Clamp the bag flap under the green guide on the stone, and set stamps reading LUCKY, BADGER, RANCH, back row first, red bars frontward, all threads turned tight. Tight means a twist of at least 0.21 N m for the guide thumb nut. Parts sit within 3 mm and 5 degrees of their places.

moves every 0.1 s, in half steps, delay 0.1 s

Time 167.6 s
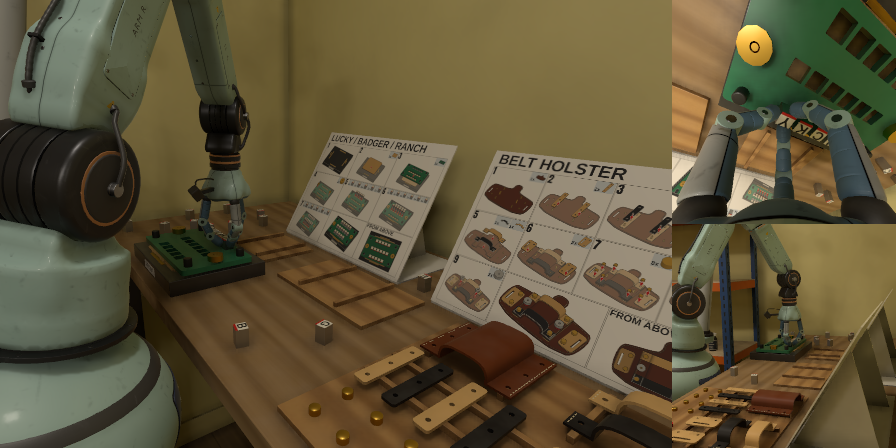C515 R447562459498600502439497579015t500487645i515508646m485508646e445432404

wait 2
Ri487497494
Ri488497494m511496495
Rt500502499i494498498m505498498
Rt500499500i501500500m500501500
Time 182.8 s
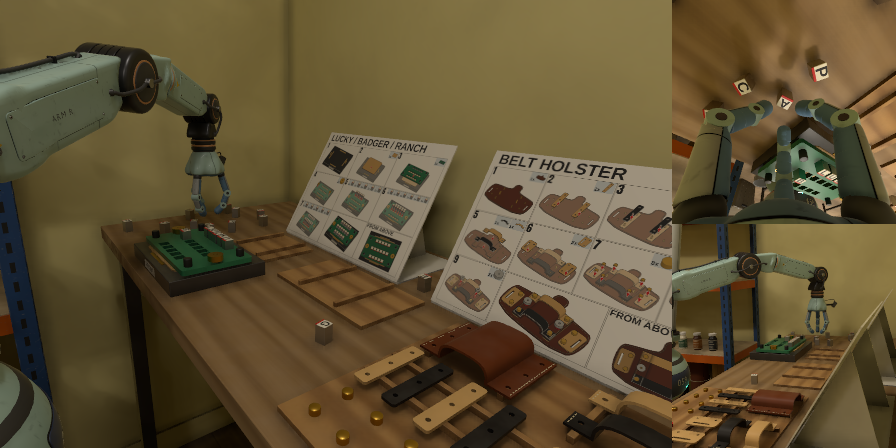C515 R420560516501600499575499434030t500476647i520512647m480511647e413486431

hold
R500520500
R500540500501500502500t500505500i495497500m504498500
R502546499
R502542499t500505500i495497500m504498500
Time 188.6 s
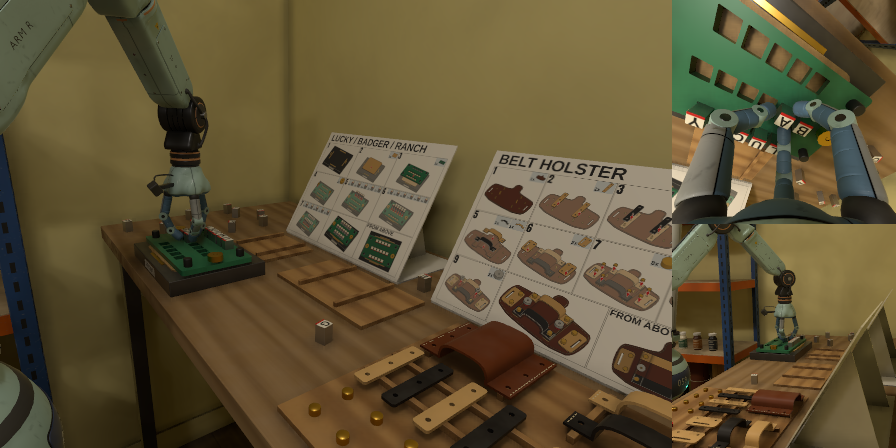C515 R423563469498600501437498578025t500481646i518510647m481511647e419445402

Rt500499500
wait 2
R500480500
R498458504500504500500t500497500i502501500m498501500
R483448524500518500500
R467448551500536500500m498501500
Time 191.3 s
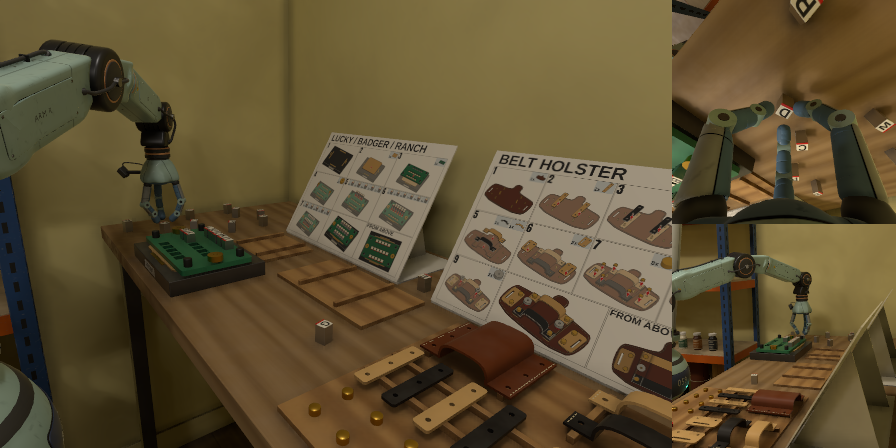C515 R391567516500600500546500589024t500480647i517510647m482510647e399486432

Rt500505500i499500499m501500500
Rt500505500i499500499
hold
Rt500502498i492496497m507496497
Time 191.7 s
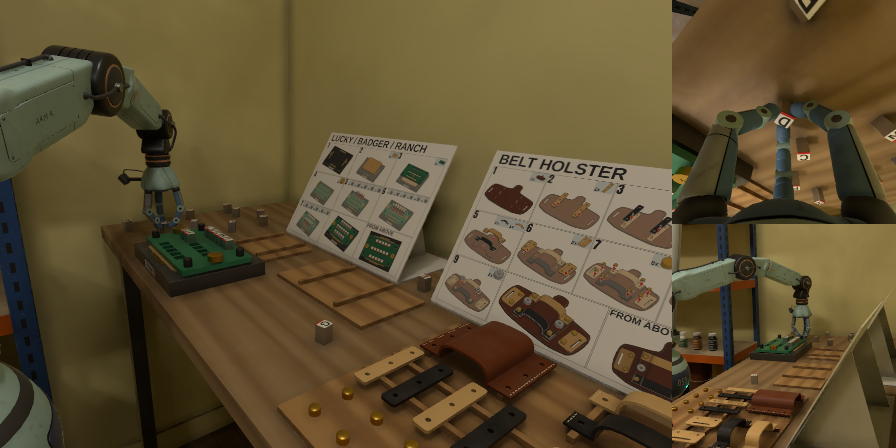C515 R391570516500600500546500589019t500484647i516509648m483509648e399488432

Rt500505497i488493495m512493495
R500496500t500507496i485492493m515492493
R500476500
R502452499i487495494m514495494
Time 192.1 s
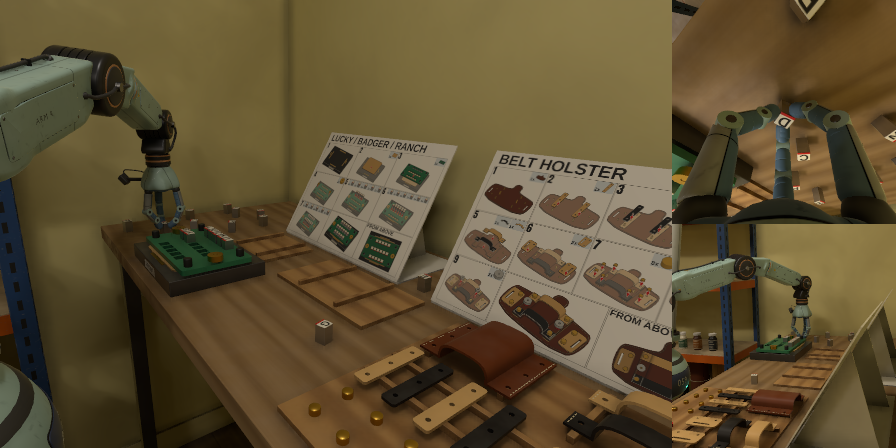C515 R391570516500600500546500589016t500486646i515507647m484507647e399488432

R511422485501490502500
R524406467500478500500
R547424435500460500500i486495494
R567460406500442500500
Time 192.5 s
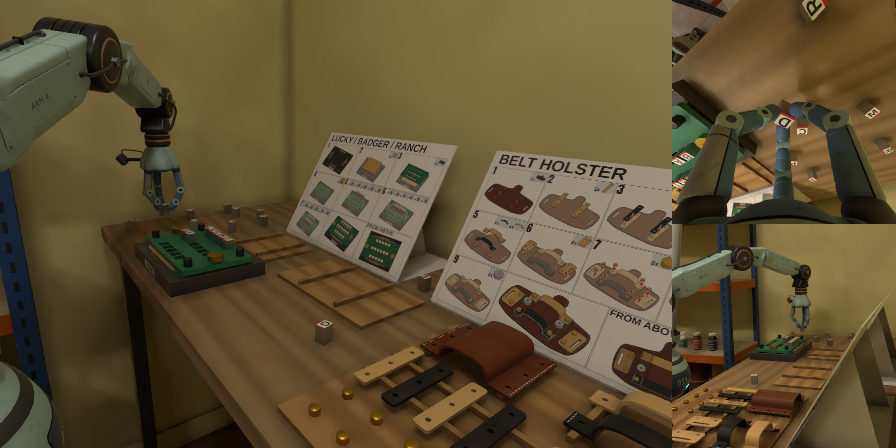C515 R393555513500600501538499592016t500486646i515507647m485507647e401475427

R577484392498434501500
R577496390497432500500
R577500390497430500500
R577500392497432500500
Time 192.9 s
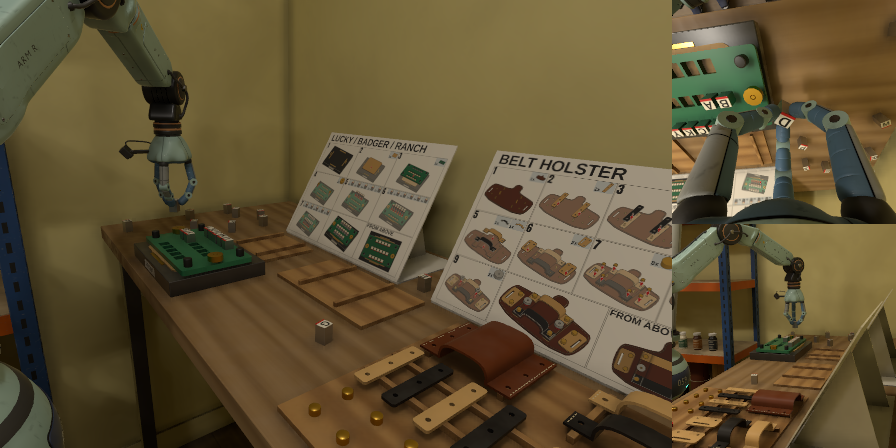C515 R407549494499600502499498600015t500486646i515507647m485507647e411452411

R566504407497442500500
R553508425497452500500
R539518444499464498500
R528528461499476498500
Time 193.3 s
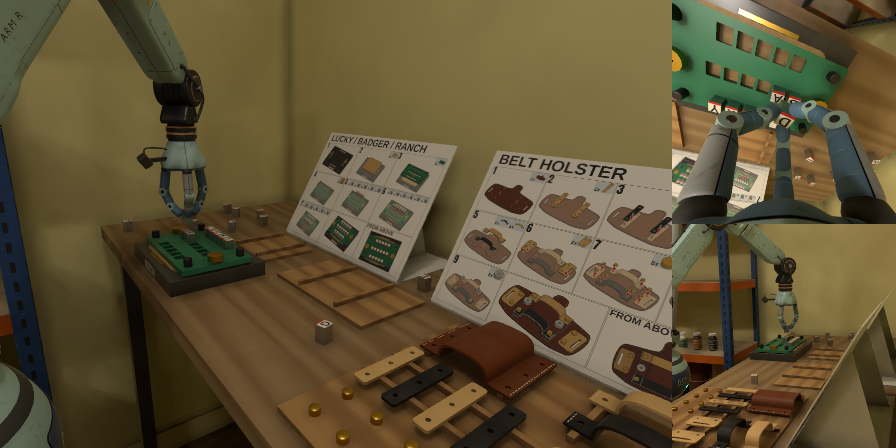C515 R423550470499600501449498586015t500486646i514507647m485507647e417441397

R515536480499486498500
R505538493
R500524500
R500508500
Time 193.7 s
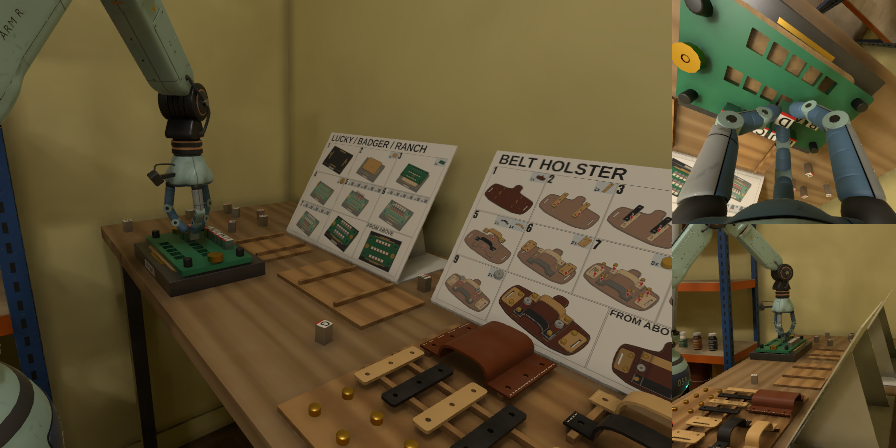C515 R427558464499600501439499579015t500486646i514507647m485507647e419441397

hold
Ri486496494m514495493
hold
hold
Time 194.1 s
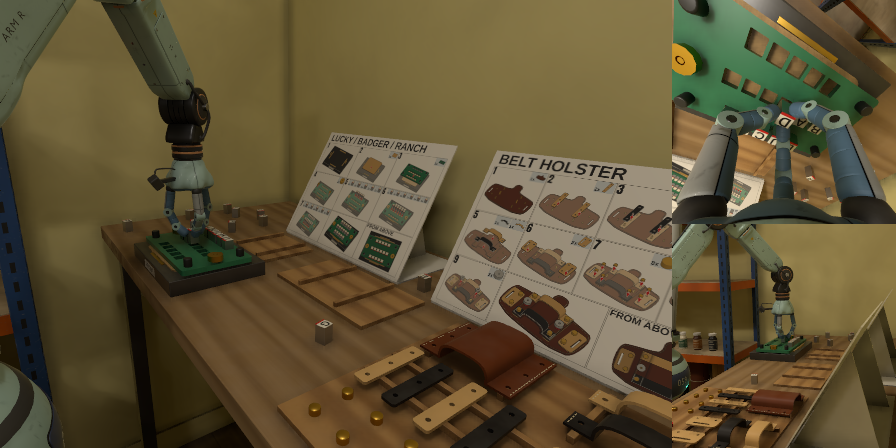C515 R427559464500600501439499580015t500486646i514507647m485507647e419441398

R498502501
R498504501
R500508500
R500510500
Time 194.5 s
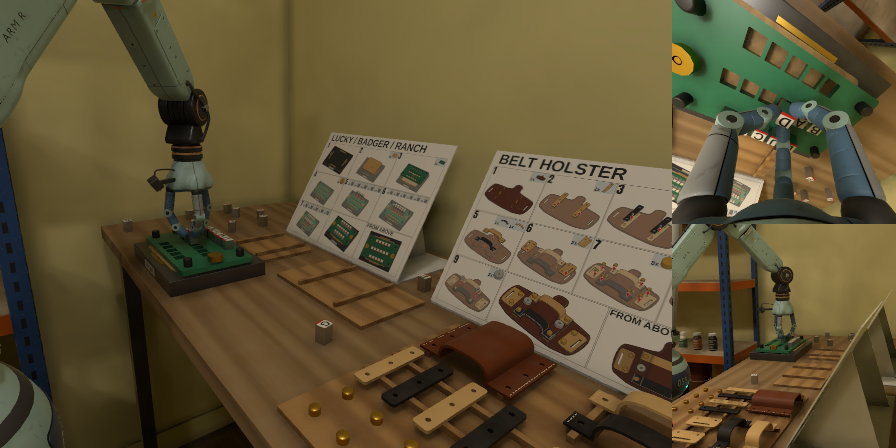C515 R427559465500600501439499580015t500486646i514508647m485507647e419442398

R500514500
R500514500
R500510500
hold
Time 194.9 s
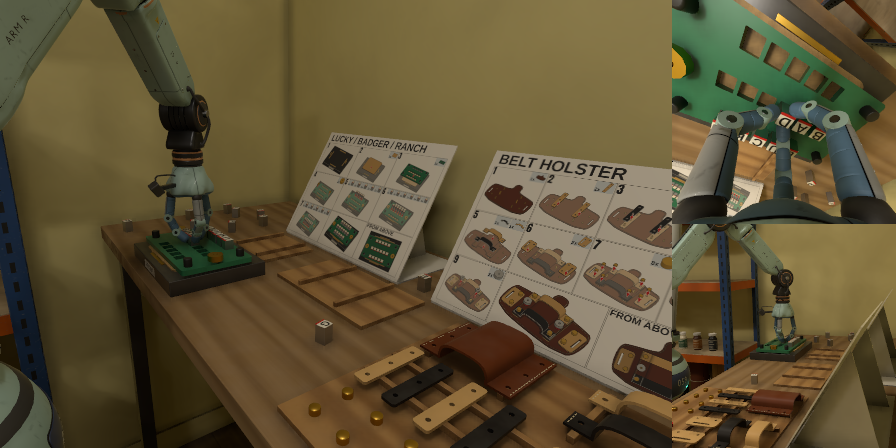C515 R427562464500600501439499580015t500486646i514508647m485508647e420443399

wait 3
Rt500503499i492498497m507498497
Rt500501500i499500500m501500500
Rt500498500i502501500m498501500
Rt500496500i504502500m497502500
Rt500495500i504502500m497502500
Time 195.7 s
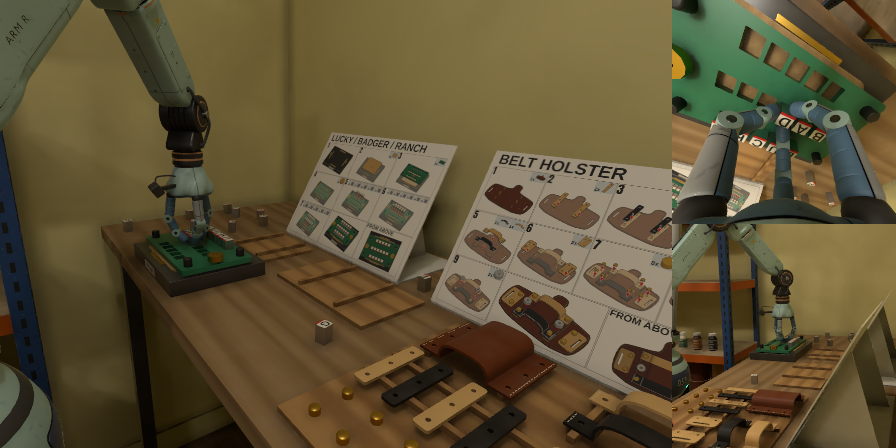C515 R427562464500600501439499580018t500485646i516508648m483508647e420443400

Ri503502500
Rm499501500
Rt500499500i500501499m500501499
Rt500499500m501501499
Rt500499500
hold
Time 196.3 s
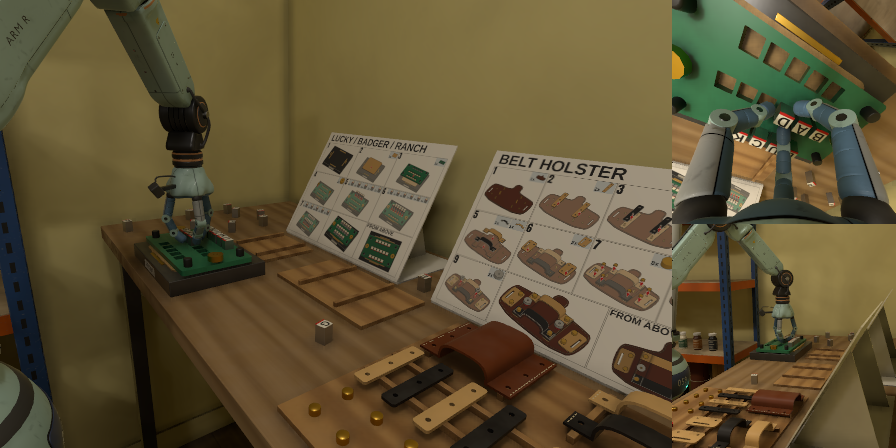C515 R427562465500600501439499580026t500480646i519510647m481510647e420443400

hold
R500480500
R505458496500502500500t500497500i502501500m498501500
R524446472500512500500
R549446449500526500500i501501500
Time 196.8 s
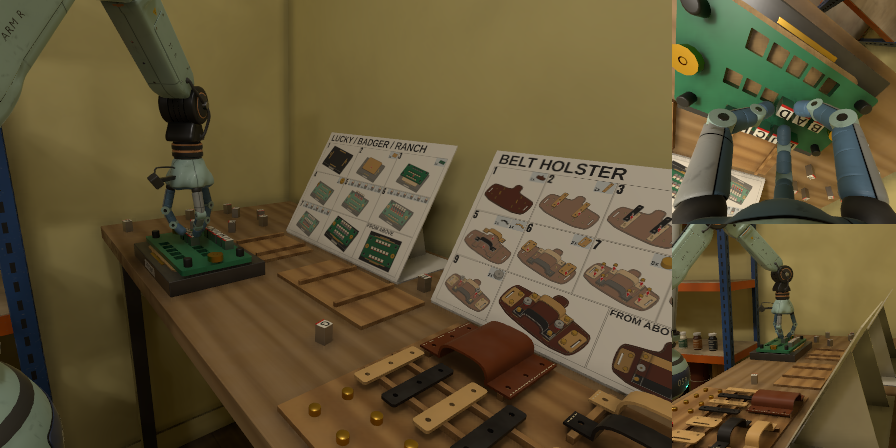C515 R427558464500600501440499580027t500479646i519511647m481511646e419441397

R571466426498536501500
R581488413498542501500
R585498409500546500500
R587500405499548498500
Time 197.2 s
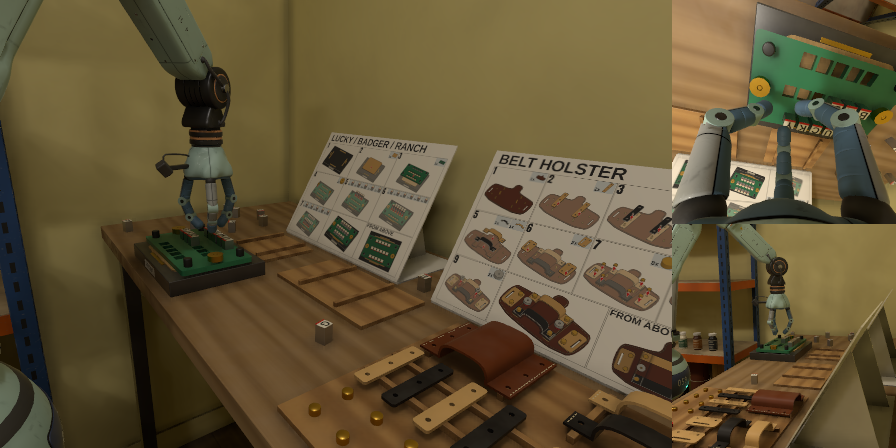C515 R444550447499600501466498594031t500477646i520511647m480512647e423434384

R587500405499546498500
R587502405499546498500
R589502406499548498500
R589500406497548500500
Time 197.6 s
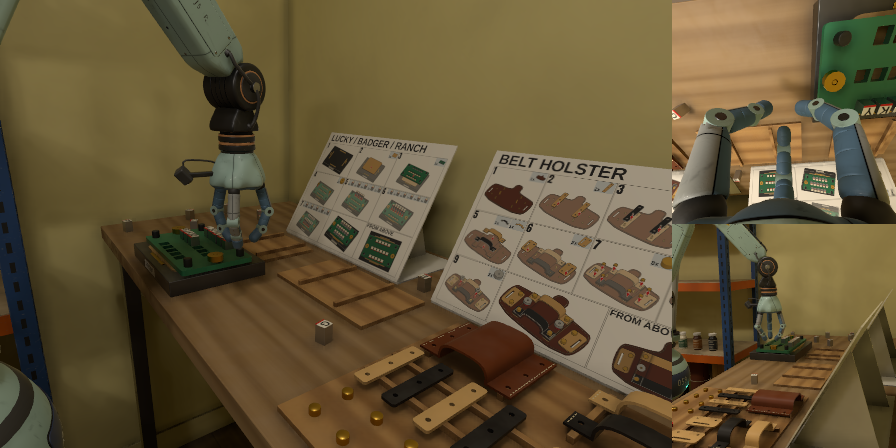C515 R463551426500600502501498600031t500477646i520511647m480512647e426430374

R589500406497546500500
R589502406499546498500
R589502406499546498500
R585506409499544498500
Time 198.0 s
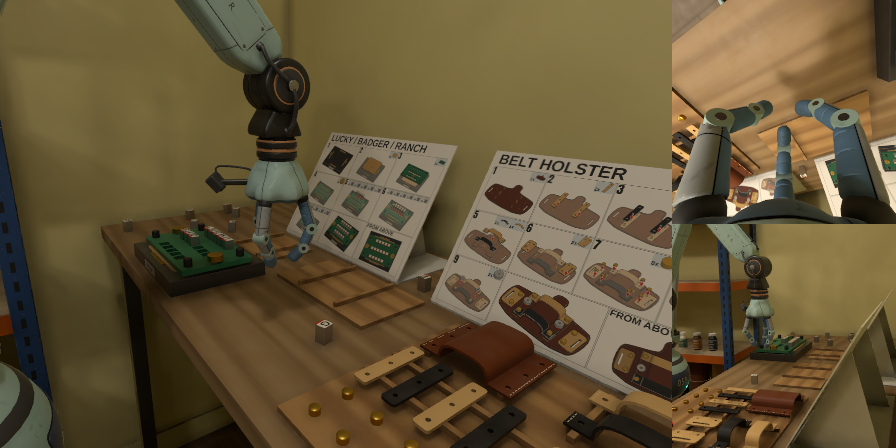C515 R482551405500600502536498593031t500477646i520511647m480512647e431429367

R576522419497540500500
R562536433497532500500
R536544462499520498500
R512542490
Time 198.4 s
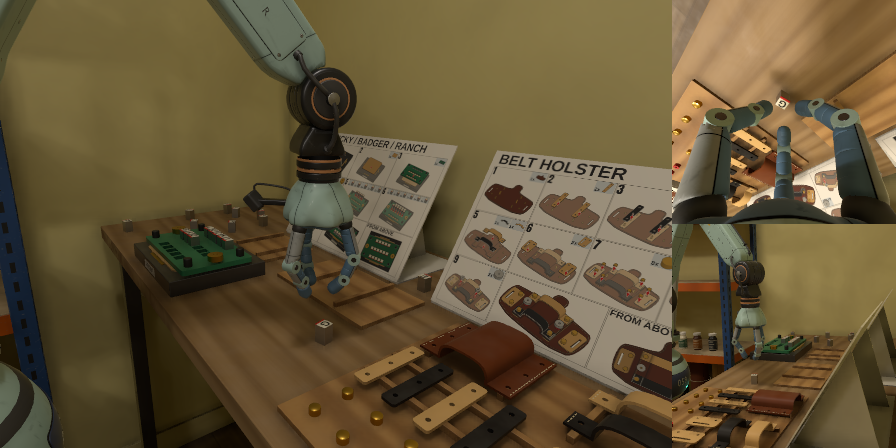C515 R497556389500600501560499580031t500477646i520511647m480512647e439432365

R500526500
R498510501
R500502500
hold
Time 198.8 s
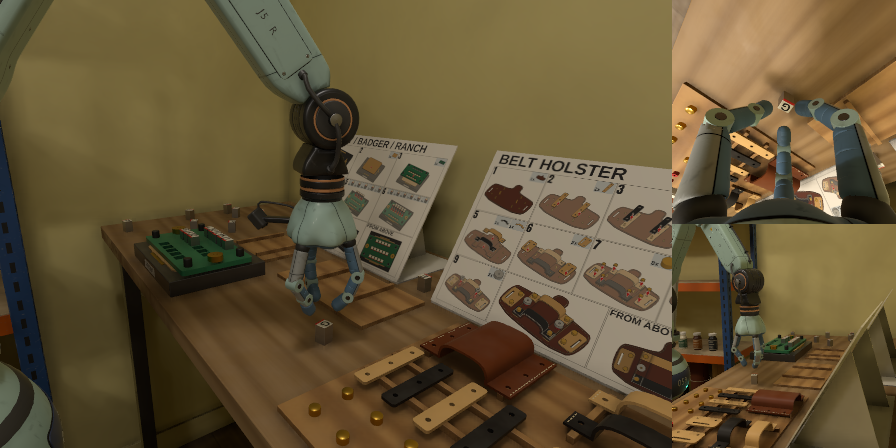C515 R498561389500600501561499579031t500477646i520511647m480512647e443434366

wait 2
R504520502
R508538504t500505500i496498500m504498500
R508546504
R504542502i496498500m504498500
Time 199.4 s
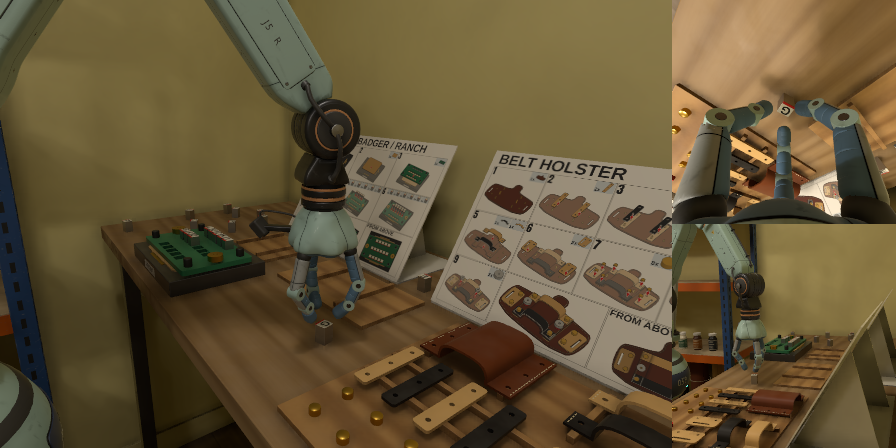C515 R499565389500600501561499579029t500477646i520511647m480511647e446437368

R500524500500500500500t500505500i495497500m504497500
Rt500505500m504497500
Ri500500499m500500499
Rt500501500i497499499m503499499
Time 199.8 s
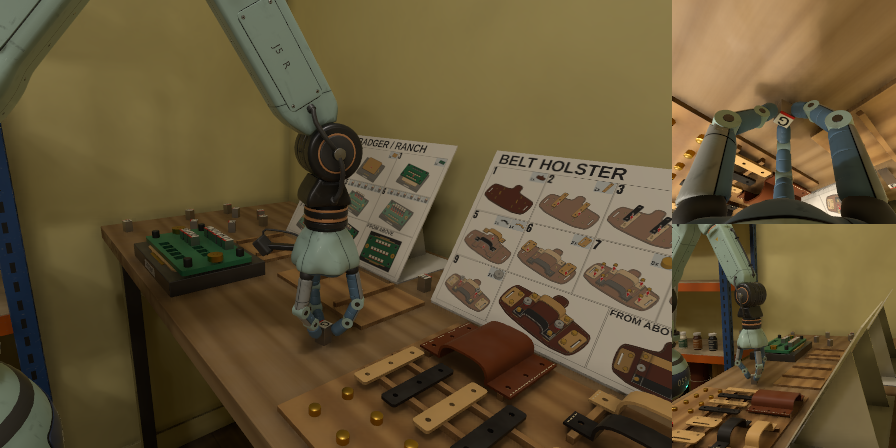C515 R499570389500600501561499579019t500484647i516509647m483509647e450439369

Rt500503498i493496497m507497497
Rt500506497i488493495m512494495
R500498500t500508496i487493494m513493494
R500480500m512494494
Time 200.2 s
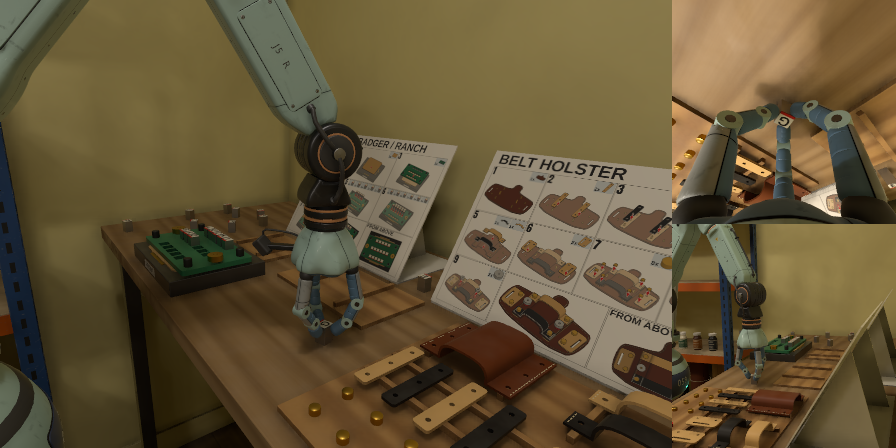C515 R499570389500600501561499579017t500485646i515508647m484508647e450439369

R498456501
R490426510500494500500
R476410525500488500500i487495494
R451424551500474500500
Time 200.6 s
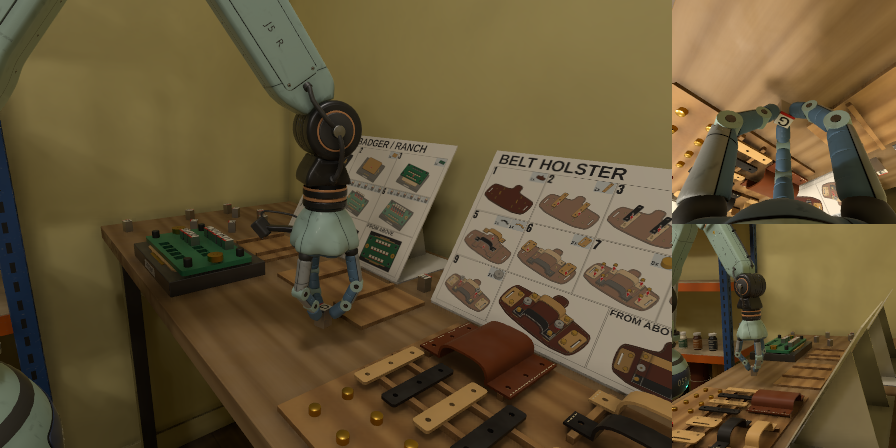C515 R498561390500600501560499580016t500485646i515507647m485508646e444435367

R427454575498460501500
R418480589498454501500
R415494591501452502500
R412500591501450502500
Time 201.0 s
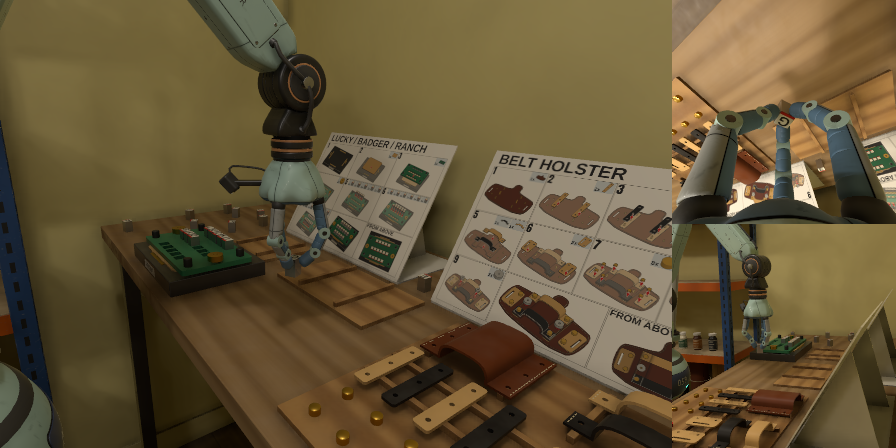C515 R484550405501600500537500593016t500485646i515508647m485508646e432430367

R410502592501450502500
R411502594501452502500
R413502593501452502500
R410502592501450502500i487495494m512496495
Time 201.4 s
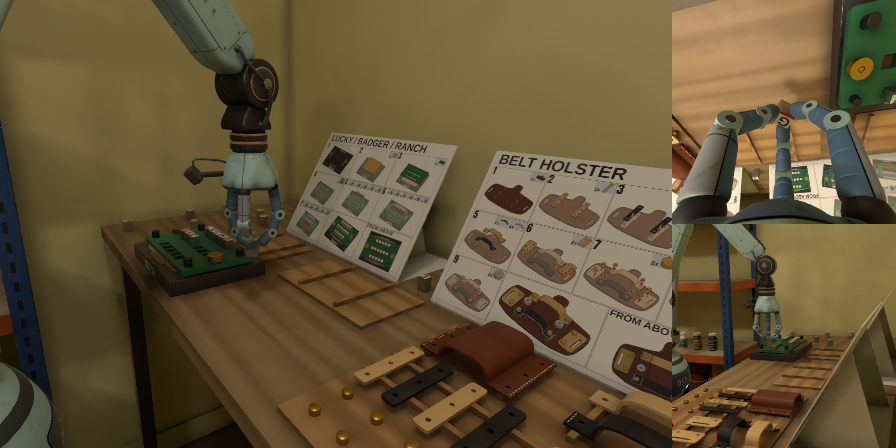C515 R465550425500600500500500600016t500485646i515508647m485508646e427430372

R410502592501450502500
R413502590500452503500
R418502586501456502500
R432506572501462502500
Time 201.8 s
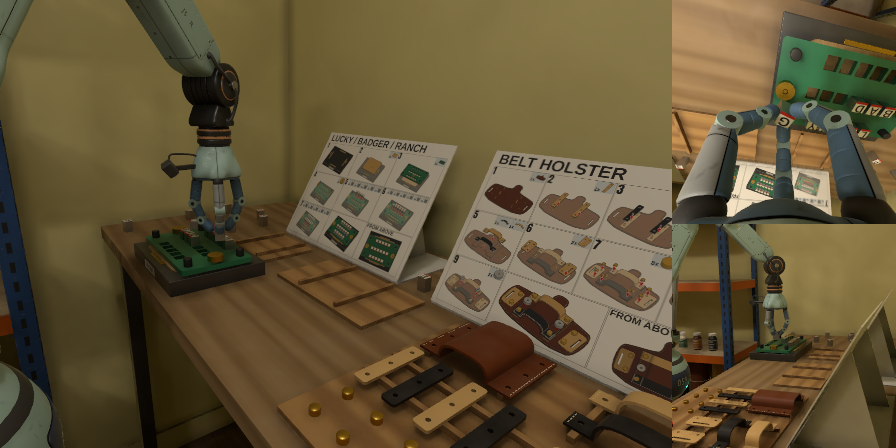C515 R445550445500600500463500593016t500486646i515508647m485508647e423433382

R446510555501470502500
R462520539501478502500
R472528529501484502500
R486536517
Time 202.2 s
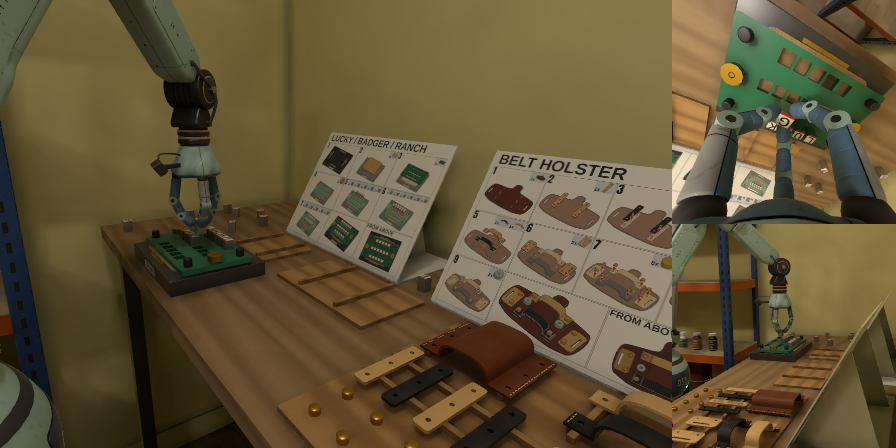C515 R433552457500600500442500582016t500486646i515508647m485508647e420437390

R497536505
R500522500t500506497i487496494m513496494
hold
hold
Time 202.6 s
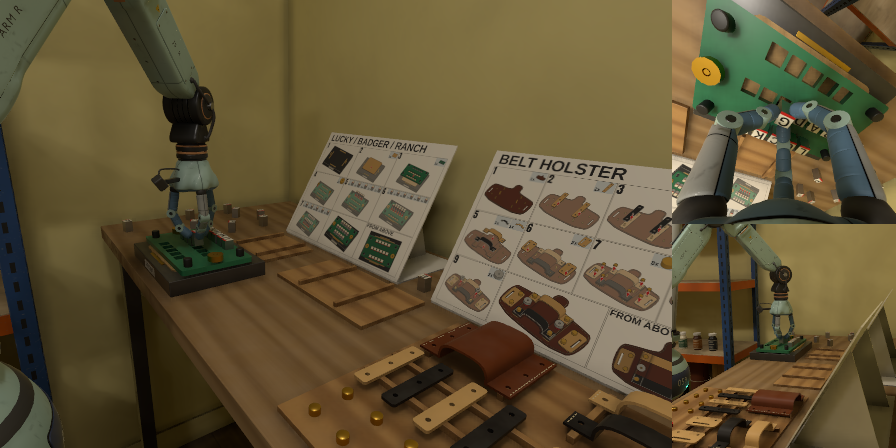C515 R431559460499600500440500580016t500486646i515508647m485508647e421440395

hold
R502500499
hold
hold
hold
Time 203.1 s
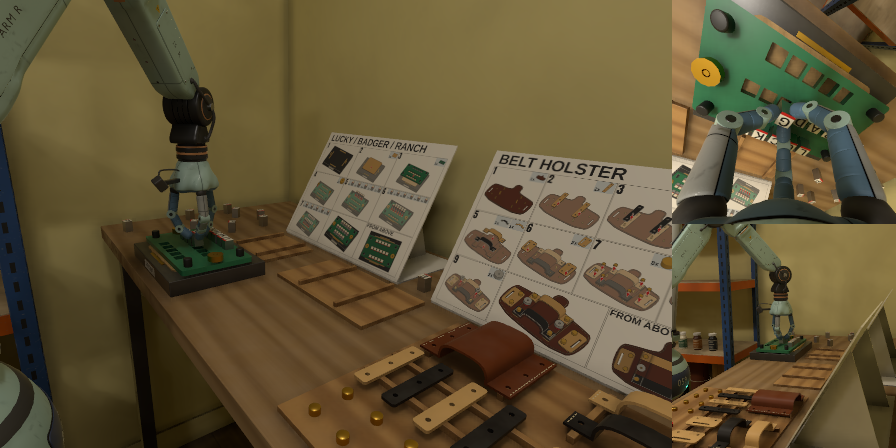C515 R431559460499600500440499580016t500486646i514508647m485508647e421440395

R500502500503496503500
R502506499505494503500
R502510499
R502512499
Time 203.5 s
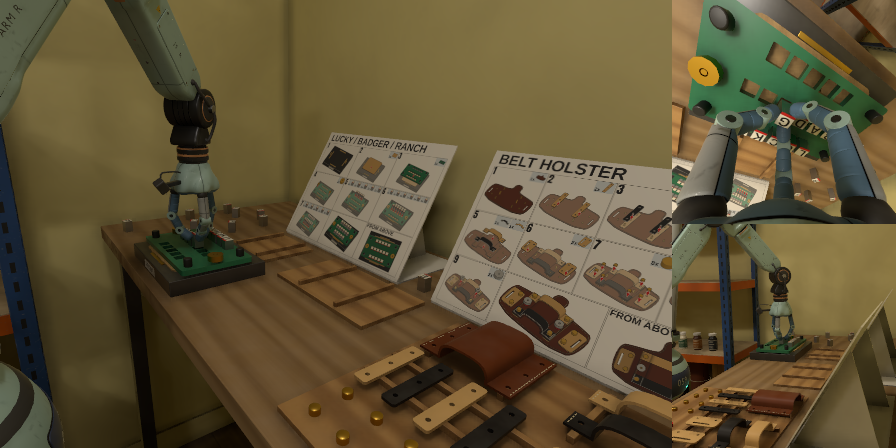C515 R431559459498600503438497578016t500486646i514508647m485508647e421439394

R500516500
R500514500
R500508500
hold
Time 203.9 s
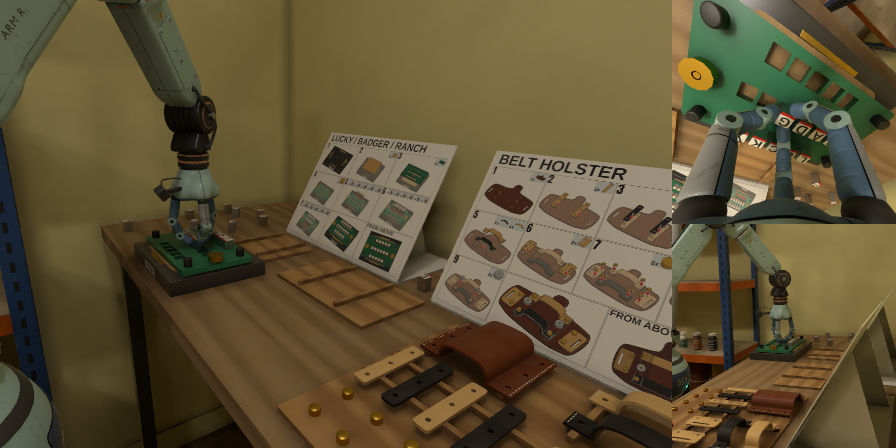C515 R431562459498600503438497578016t500486646i514508647m485508647e422441396

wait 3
Rt500503499i493498497m507498497
Rt500499500i499500500m501500500
Rt500498500i502501500m498501500
Rt500496500i503502500m497502500
hold
hold
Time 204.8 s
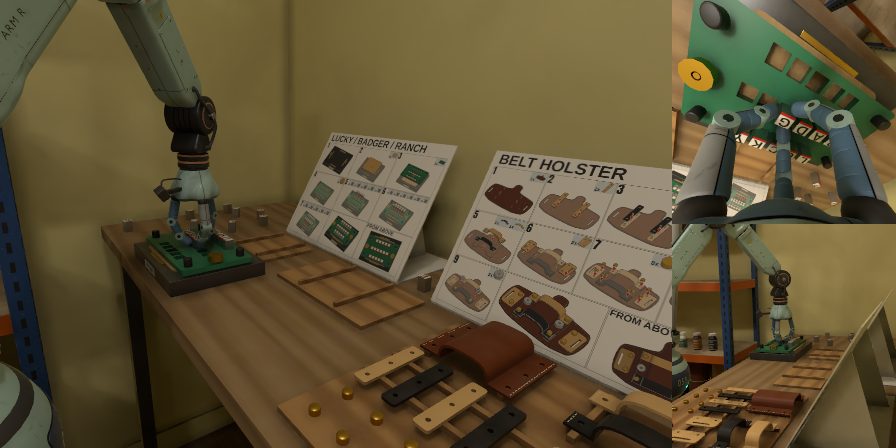C515 R431563459498600503438497578022t500483646i517509647m482510647e422441396

Rt500498500
hold
Rt500498501
Rm501500500
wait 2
R500478500
R503456497498502501500t500497500i502501500m498501500
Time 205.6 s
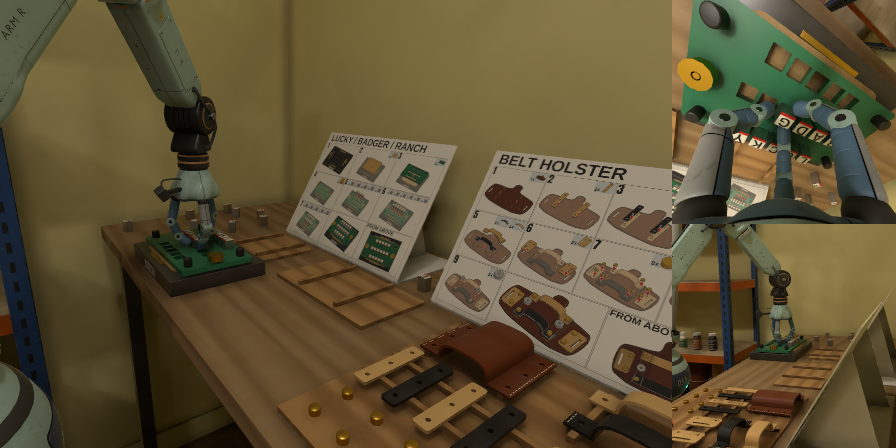C515 R431563459498600503438497578026t500479647i518510647m482510647e422441396

R521444493496514498500
R544446490492526494500
R580466481492524494500
R614490471493518495500
